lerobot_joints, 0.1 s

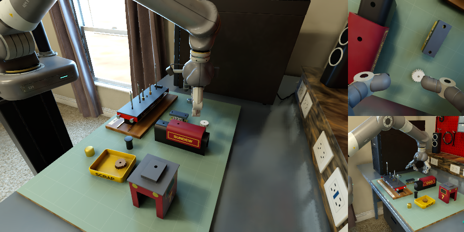R joints -12 50 16 67 -34 77 -115, 700 249 116, -2 2 -100, -51 86 3, 45, tips 0 -35 158, 30 124 157, 0 33 160, -30 125 157. Torso joints 773. Base. Camera 938 -273 456, -44 71 -55, 84 54 2
{"j1.pos": -11.9, "j2.pos": 50.4, "j3.pos": 15.9, "j4.pos": 66.7, "j5.pos": -33.6, "j6.pos": 76.9, "j7.pos": -114.8, "grip.pos": 30, "thumb_x.pos": 0.0, "thumb_y.pos": -35.3, "thumb_z.pos": 157.9, "index_x.pos": 30.3, "index_y.pos": 124.4, "index_z.pos": 156.8, "middle_x.pos": 0.0, "middle_y.pos": 33.1, "middle_z.pos": 160.1, "ring_x.pos": -30.3, "ring_y.pos": 124.7, "ring_z.pos": 156.9, "t1.pos": 773.0, "forward.pos": 0.0, "left.pos": 0.0, "turn_left.pos": 0.0}

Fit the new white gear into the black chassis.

{"j1.pos": -15.7, "j2.pos": 56.0, "j3.pos": 16.7, "j4.pos": 58.1, "j5.pos": -37.3, "j6.pos": 80.1, "j7.pos": -122.3, "grip.pos": 30, "thumb_x.pos": 0.0, "thumb_y.pos": -35.8, "thumb_z.pos": 158.1, "index_x.pos": 30.3, "index_y.pos": 123.9, "index_z.pos": 157.2, "middle_x.pos": 0.0, "middle_y.pos": 32.6, "middle_z.pos": 159.9, "ring_x.pos": -30.3, "ring_y.pos": 124.1, "ring_z.pos": 157.4, "t1.pos": 772.9, "forward.pos": 0.0, "left.pos": 0.0, "turn_left.pos": 0.0}
